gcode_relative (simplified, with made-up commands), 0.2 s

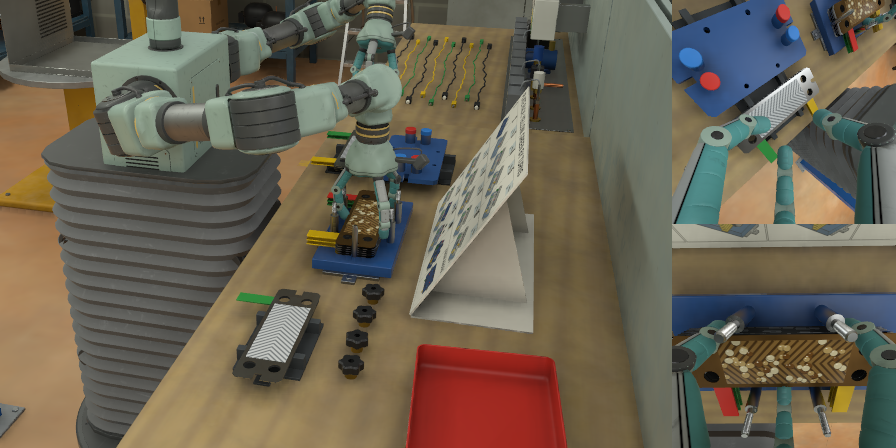R 465 -134 55, 0 0 -100, -51 -86 0, 108, tips 0 -70 147, 62 33 146, -39 23 147. L 386 284 168, 0 -53 -85, 0 -85 53, 45, tips 0 43 146, 22 -12 147, -21 -10 146. Base. Camera 684 -1395 692, -19 87 -46, 97 22 1

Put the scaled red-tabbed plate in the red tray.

T1 G91 G1 X-0.6 Y0.6 Z8.5 A0.0 B0.0 C0.0 S92.9
T2 G91 G1 X0.0 Y0.0 Z0.0 A0.0 B0.0 C0.0 S44.4
